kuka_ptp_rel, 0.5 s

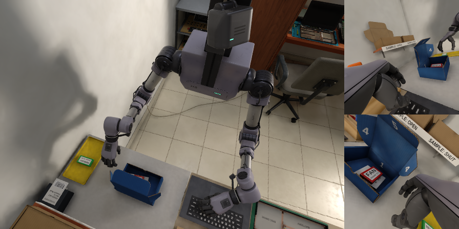R joints 3 26 117 27 -80 4, 481 -356 926, 0 0 -100, 99 15 0, 53, tips 15 14 124, 24 81 125, 5 83 125, -14 82 122, -35 82 109. L joints 9 12 109 62 -71 -24, 522 152 944, 10 -54 -84, -74 52 -43, 29, tips 15 -25 125, 22 -69 126, 5 -69 126, -13 -69 122, -33 -70 109. Torso joints 488. Base. Camera 708 43 1921, -51 -18 -84, -35 94 1

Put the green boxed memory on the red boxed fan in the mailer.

R: PTP_REL {A1 5.22, A2 12.64, A3 -16.66, A4 12.58, A5 10.84, A6 -2.77}
R: GRIP(54.7)
R: SET_thumb({thumb_x 0.0, thumb_y 0.2, thumb_z 0.0})
R: SET_index({index_x -0.1, index_y 0.5, index_z 0.0})
L: GRIP(28.8)
